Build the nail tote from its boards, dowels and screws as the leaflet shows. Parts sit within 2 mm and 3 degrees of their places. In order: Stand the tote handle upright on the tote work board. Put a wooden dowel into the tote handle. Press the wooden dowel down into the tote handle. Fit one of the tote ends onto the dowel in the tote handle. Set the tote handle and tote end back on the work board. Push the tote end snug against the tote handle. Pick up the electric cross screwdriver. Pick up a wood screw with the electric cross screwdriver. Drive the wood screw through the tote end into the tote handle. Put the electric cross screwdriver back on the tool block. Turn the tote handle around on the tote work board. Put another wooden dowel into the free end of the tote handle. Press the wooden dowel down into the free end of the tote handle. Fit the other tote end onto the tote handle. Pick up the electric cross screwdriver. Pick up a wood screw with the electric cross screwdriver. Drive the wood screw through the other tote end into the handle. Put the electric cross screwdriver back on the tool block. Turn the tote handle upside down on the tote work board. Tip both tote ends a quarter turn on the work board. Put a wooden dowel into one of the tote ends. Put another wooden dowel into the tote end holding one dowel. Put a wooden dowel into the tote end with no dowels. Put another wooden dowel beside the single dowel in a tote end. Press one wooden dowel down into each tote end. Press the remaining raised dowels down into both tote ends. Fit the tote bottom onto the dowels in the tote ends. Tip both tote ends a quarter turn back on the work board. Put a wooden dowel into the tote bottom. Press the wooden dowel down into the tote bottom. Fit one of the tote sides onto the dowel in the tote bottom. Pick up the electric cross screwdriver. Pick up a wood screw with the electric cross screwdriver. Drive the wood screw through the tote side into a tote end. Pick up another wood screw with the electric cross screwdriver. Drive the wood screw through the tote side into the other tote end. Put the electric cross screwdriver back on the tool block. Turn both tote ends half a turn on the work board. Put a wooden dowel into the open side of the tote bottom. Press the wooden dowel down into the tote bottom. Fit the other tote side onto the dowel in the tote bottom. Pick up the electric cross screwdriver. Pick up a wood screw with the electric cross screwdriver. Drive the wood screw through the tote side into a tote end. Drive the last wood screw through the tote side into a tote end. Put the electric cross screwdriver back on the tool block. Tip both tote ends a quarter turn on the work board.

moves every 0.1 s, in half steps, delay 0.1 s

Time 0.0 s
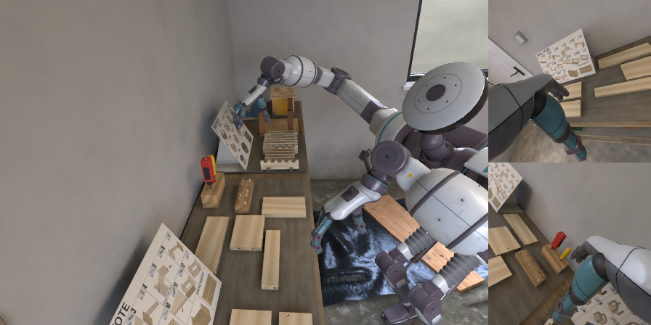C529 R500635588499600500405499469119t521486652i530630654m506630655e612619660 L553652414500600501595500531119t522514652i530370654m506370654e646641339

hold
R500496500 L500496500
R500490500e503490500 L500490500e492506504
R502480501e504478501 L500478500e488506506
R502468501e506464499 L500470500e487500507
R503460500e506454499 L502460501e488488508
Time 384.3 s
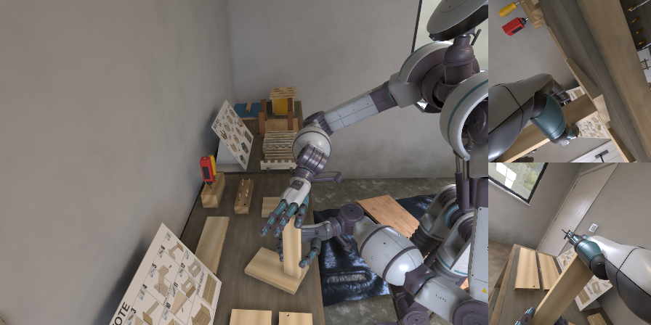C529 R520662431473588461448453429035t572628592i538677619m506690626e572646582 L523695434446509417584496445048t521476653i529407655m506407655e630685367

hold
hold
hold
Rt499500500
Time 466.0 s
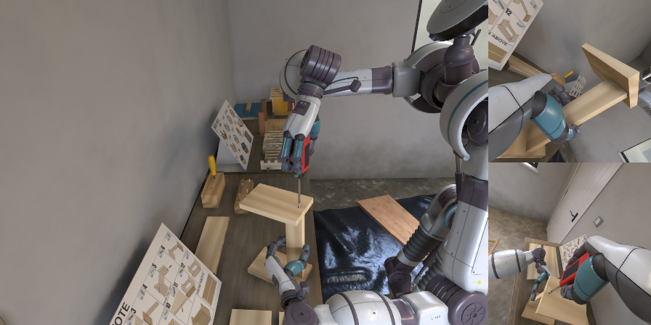C529 R529602430496600502437499422035t521528653i530583654m506585654e546591557 L525678432554501584584500446048t522476653i530407655m506407655e627696390

hold
R499516502
hold
R497516500
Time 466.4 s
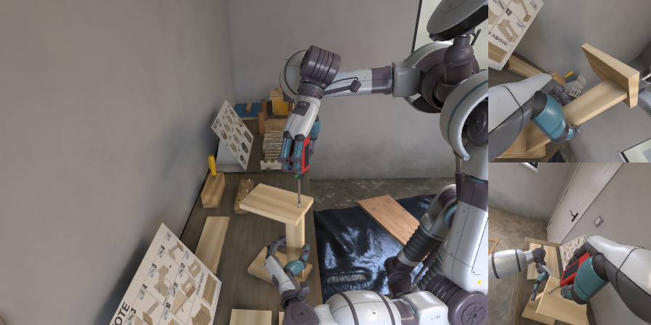C529 R529602430496600502437499422036t521528653i530583654m506585654e546591557 L525678432554501584584500446048t522476653i530407655m506407655e627696390

R497516500
hold
hold
hold
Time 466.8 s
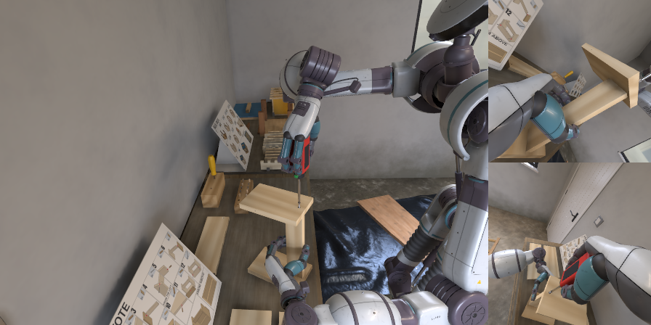C529 R529602430496600502437499422036t521528653i530583654m506585654e546591557 L525678432554501584584500446048t522476653i530407655m506407655e627696390

R499516502
R499518502
hold
R497516500
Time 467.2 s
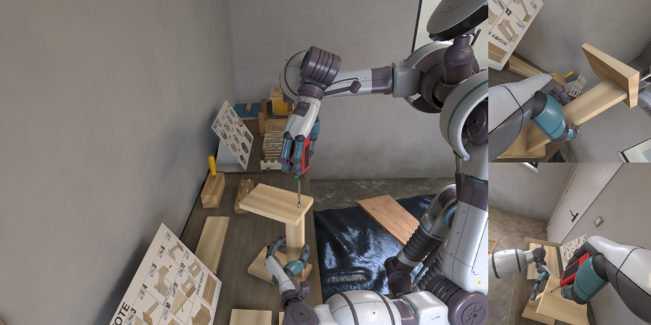C529 R529602431496600502437499422036t521528653i530583654m506585654e546591557 L525678432554501584584500446048t522476653i529407654m506407655e627696390

hold
R497518500
hold
Rt506541486i499474491m500485495
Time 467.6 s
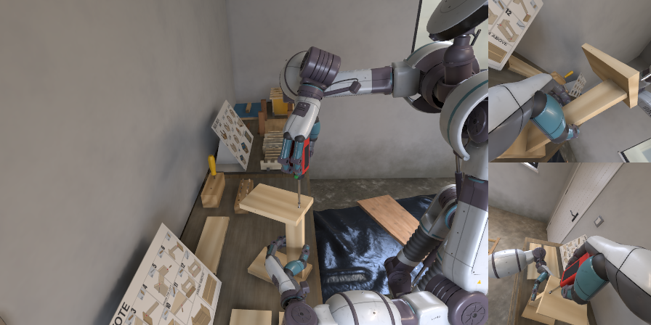C529 R529603430496600502437499422036t520528653i530583654m506586654e546592557 L525678432554501584584500446048t522476653i529407654m506407655e627696390

hold
hold
R497518500
hold
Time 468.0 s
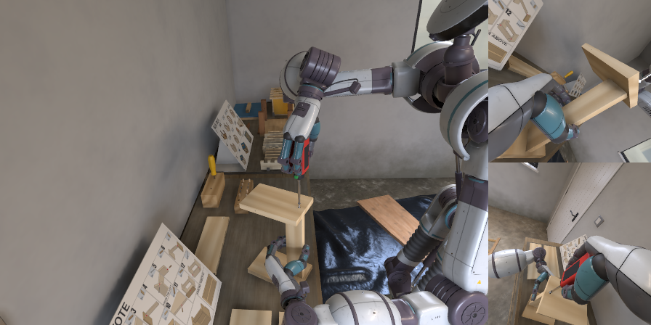C529 R529603430496600502437499422036t519529653i529583654m506586654e546592557 L525678432554501584584500446048t522476653i529407654m506407655e627696390

hold
hold
hold
R499518502
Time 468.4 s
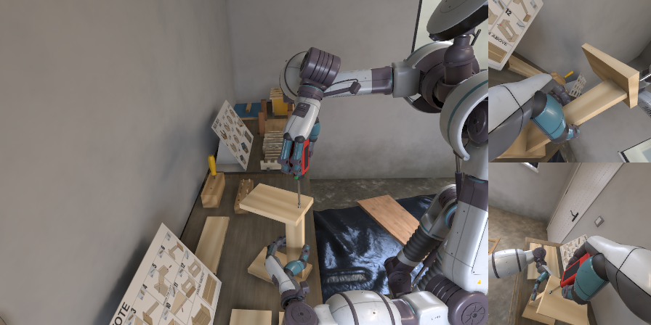C529 R529603430496600502437499422036t519529653i529583654m506586654e546592557 L525678432554501584584500446048t522476653i529407654m506407655e627696390

hold
hold
hold
R497518500
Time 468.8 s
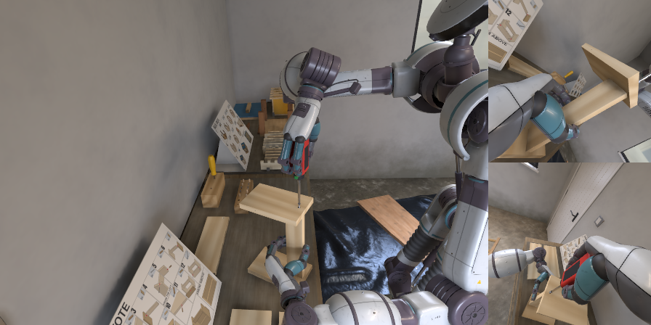C529 R529603430496600502437499422036t519529653i529583654m506586654e546592557 L525678432554501584584500446048t522476653i529407654m506407655e627696390

hold
hold
hold
hold
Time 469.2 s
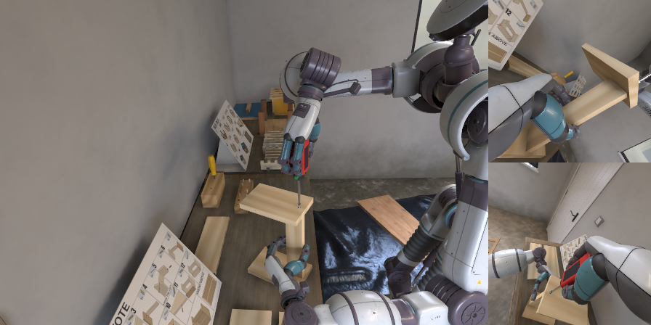C529 R529603430496600502437499422036t518529653i529583654m506586654e546592557 L525678432554501584584500446048t522476653i529407655m506407655e627696390

hold
R497518500
hold
hold
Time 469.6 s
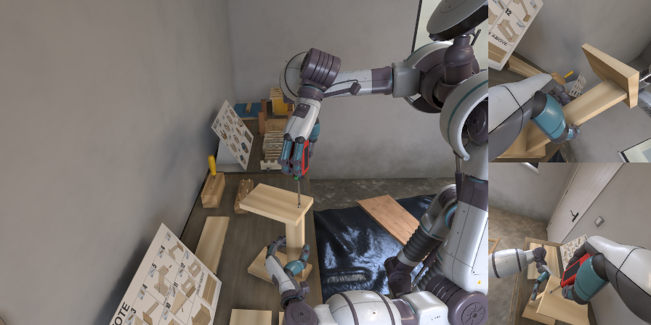C529 R529604430496600502437499422036t518529653i529583654m506587654e546592557 L525678432554501584584500446048t522476653i529407655m506407655e627696390

hold
hold
hold
R499518502
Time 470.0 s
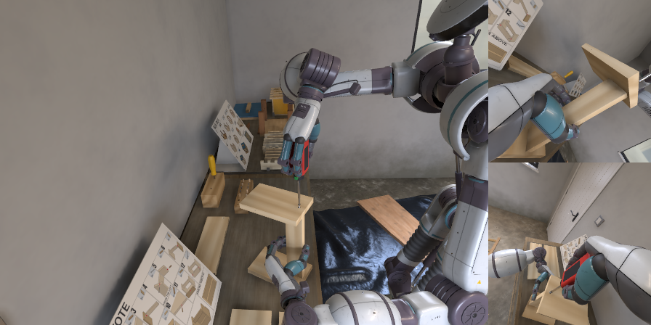C529 R529604430496600502437499422036t518529653i529583654m506587654e546592557 L525678432554501584584500446048t522476653i529407655m506407655e627696390

hold
R497520500
R497522500
R497524500
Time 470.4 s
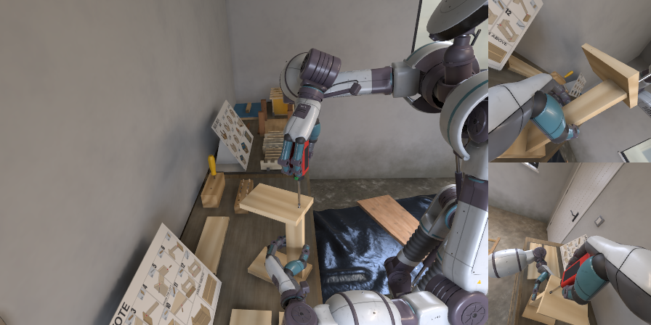C529 R529604430496600502437499422036t518529653i529583654m506587654e546592557 L525678432554501584584500446048t522476653i529407654m506407655e627696390

hold
R496526502
hold
hold
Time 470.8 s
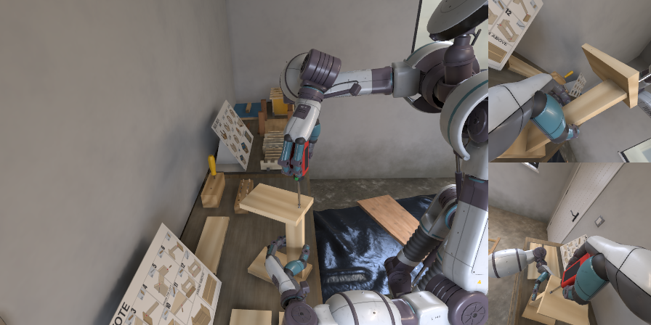C529 R529604430496600502437499422036t517529653i529583654m506587654e546593557 L525678432554501584584500446048t521476653i529407655m506407655e627696390

hold
hold
R497524500
hold
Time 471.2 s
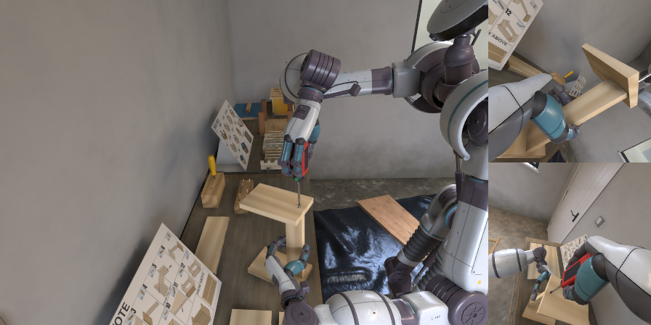C529 R529604430496600502437499422036t516529653i529583654m506587654e546593557 L525678432554501584584500446048t522476653i529407655m506407655e627696390

R497524500
R496524502
hold
R496526502
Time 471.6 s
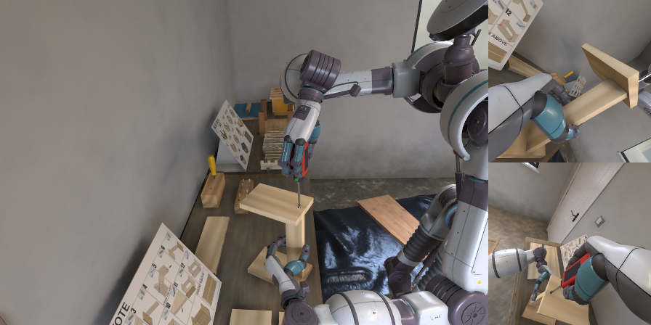C529 R529605430496600502437499422036t516529653i529583654m506588654e546593557 L525678432554501584584500446048t522476653i529407655m506407655e627696390

hold
hold
hold
hold
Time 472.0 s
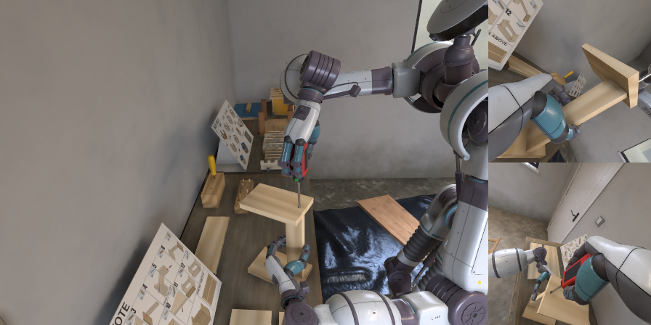C529 R529605430496600502438499422036t515529652i529582654m506588654e546593557 L525678432554501584584500446048t522476653i529407655m506407655e627696390

hold
R496524502
R496526502
hold
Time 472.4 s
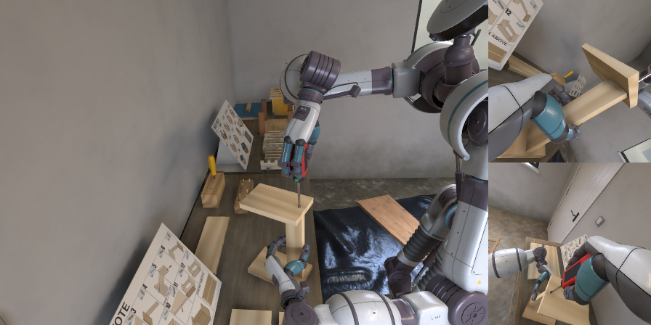C529 R529605430496600502438499422036t515529652i529582654m506588654e546593557 L525678432554501584584500446048t522476653i529407655m506407655e627696390

hold
hold
hold
R497526500
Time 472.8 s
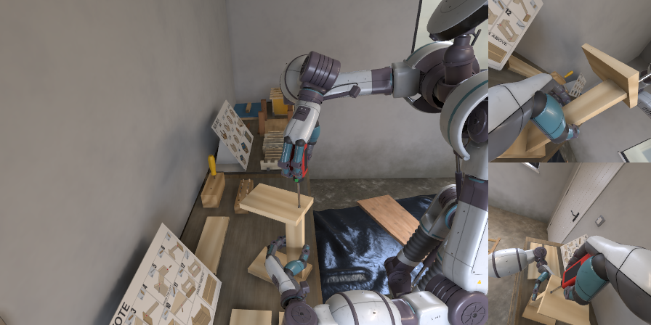C529 R529605430496600502438499422036t514529652i529582654m506588654e546594558 L525678432554501584584500446048t522476653i529407655m506407655e627696390

hold
hold
hold
hold
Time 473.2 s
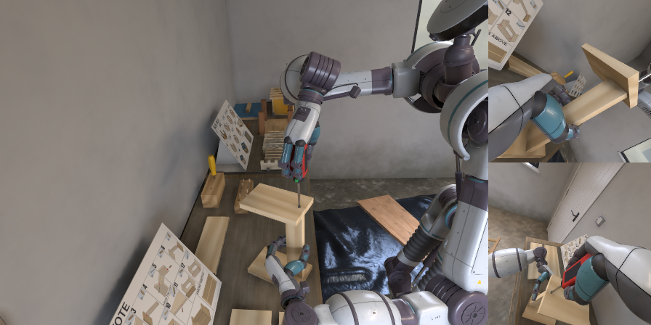C529 R529606430496600502438499422036t514529652i529582654m506588654e546594557 L525678432554501584584500446048t521476653i529407655m506407655e627696390

R496526502
hold
hold
hold
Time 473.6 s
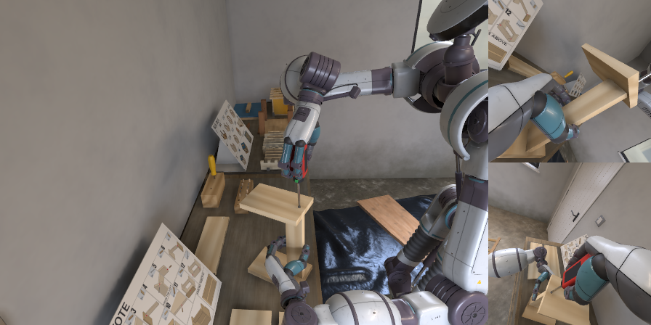C529 R529606430496600502438499422036t514529652i529582654m506588655e546594558 L525678432554501584584500446048t521476653i529407655m506407655e627696390

hold
hold
R497526503
hold
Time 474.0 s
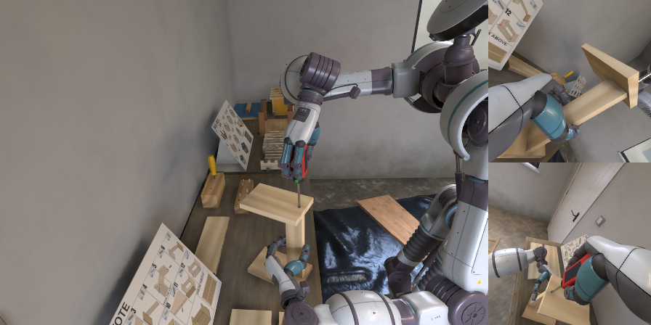C529 R529606430496600502438499422036t514529652i529582654m506588655e546594558 L525678432554501584584500446048t521476653i529407655m506407655e627696390

hold
hold
hold
R497526500
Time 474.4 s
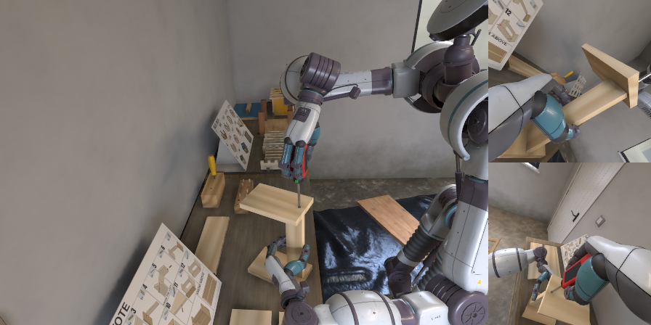C529 R529606430496600501438498422036t513529652i529582654m506588655e546594558 L525678432554501584584500446048t521476653i529407655m506407655e627696390

hold
R496526502
hold
R496526502
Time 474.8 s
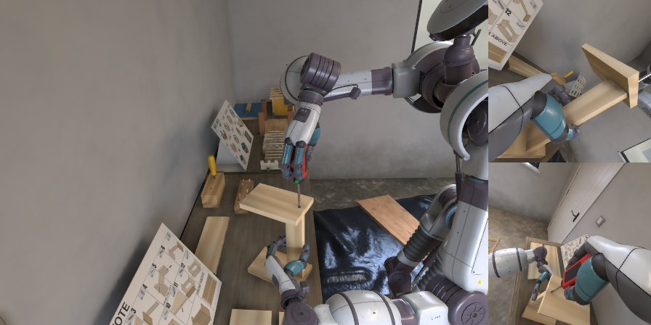C529 R530606430496600501438498422036t513529652i529582654m506588655e546594558 L525678432554501584584500446048t521476653i529407655m506407655e627696390

hold
hold
Rt512540486
hold
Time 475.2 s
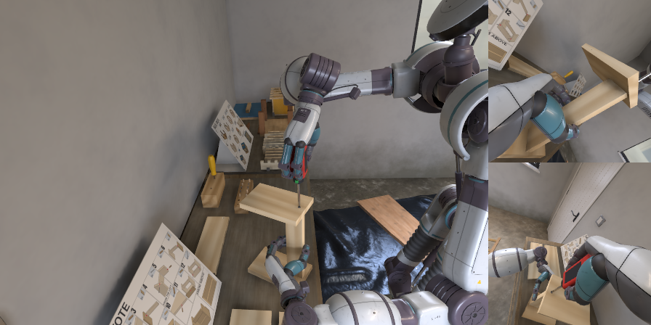C529 R529606430496600501438498422036t512529652i529582654m506588655e546594558 L525678432554501584584500446048t521476653i529407655m506407655e627696390

R496526502
hold
hold
R497526503
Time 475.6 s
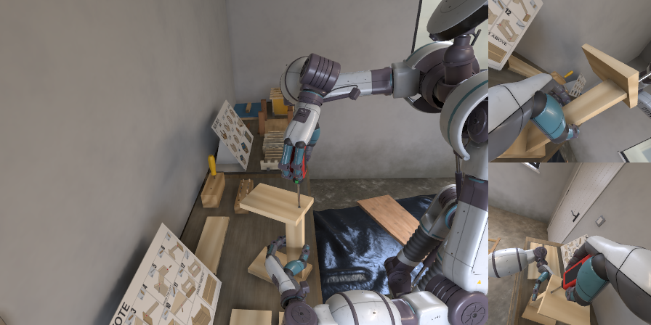C529 R529607430495600501438498422036t510528652i529580654m506588654e546595558 L525678432554501584584500446048t521476653i529407655m506407655e627696390

hold
hold
R496526502
hold
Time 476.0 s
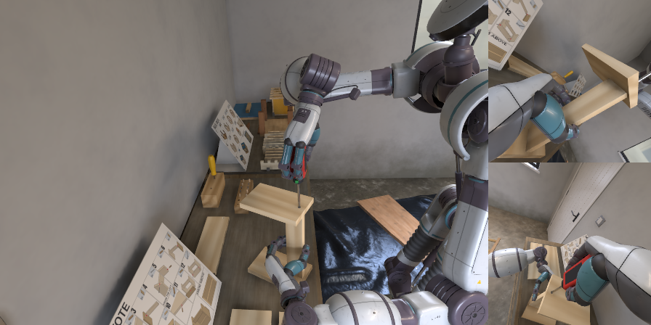C529 R529607430495600501438498422036t510528651i529580654m507588654e546595558 L525678432554501584584500446048t521476653i529407655m506407655e627696390

hold
R497526503
hold
R497528503
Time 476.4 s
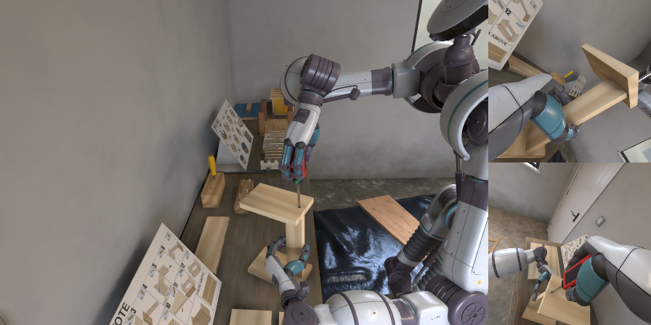C529 R529607430495600501438498422035t509528651i529580653m507588654e546595558 L525678432554501584584500446048t521476653i529407655m506407655e627696390

Lt504459487i501528493m499515496
R496526502
hold
hold
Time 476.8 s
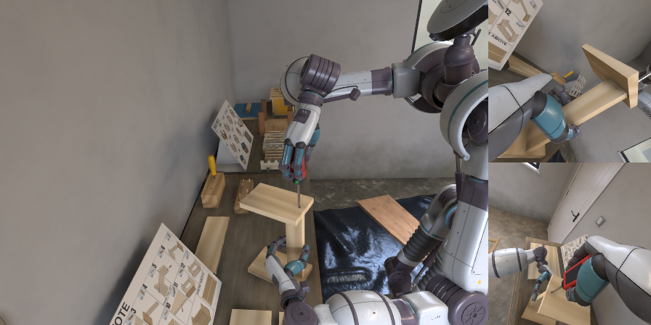C529 R529607430495600501438498422035t509528651i529580653m507588654e546595558 L525678432554501584584500446048t521475653i530407655m505407655e627696390

R497526503
hold
hold
hold
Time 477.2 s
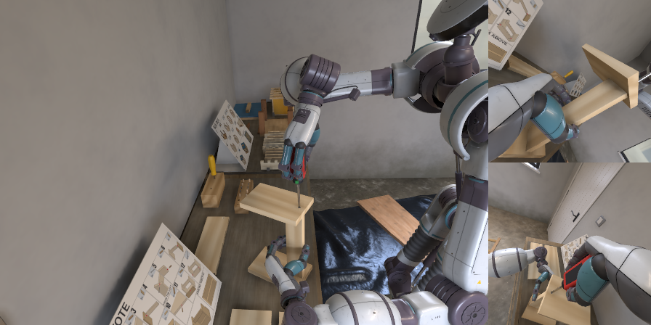C529 R529607430495600501438498422035t508528651i529579653m507589654e546595558 L525678432555501584584500445048t521475653i531407655m505407655e627696390

hold
hold
hold
R497528503
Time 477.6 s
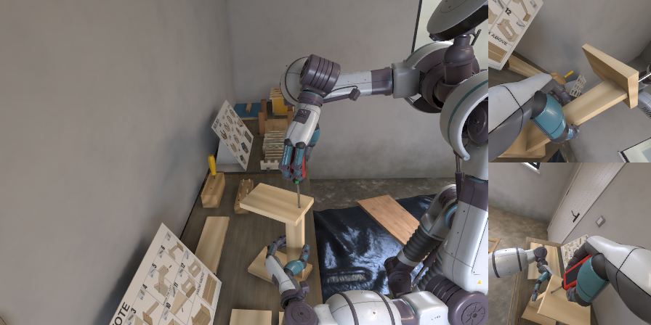C529 R529607430495600501438498421035t508528651i529579653m507589654e546595558 L525678432555501584584500445048t521475653i531407655m505407655e627696390

hold
R497526503
hold
hold
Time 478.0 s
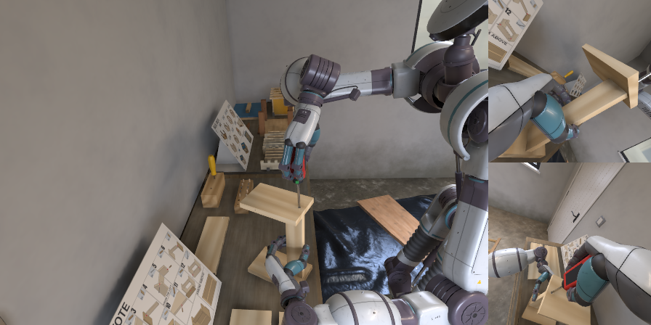C529 R529607430495600501438498421035t507528651i529579653m507589654e546595558 L525678432555501584584500445048t521475653i531407655m505406655e627696390

R496528502
hold
R497526503
hold
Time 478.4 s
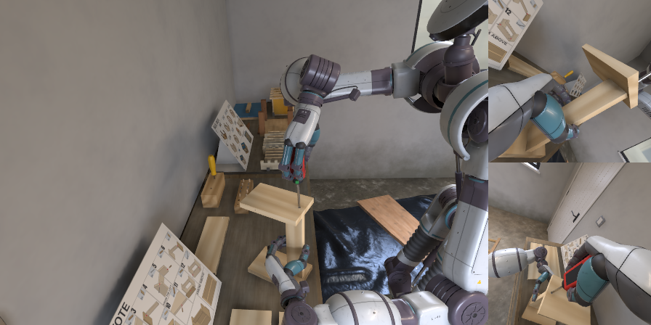C529 R529607430495600501438498421035t507528651i529579653m507589654e546595558 L525678432555501584584500445048t521475653i531407655m505406655e627696390

hold
hold
R497528503
hold
hold
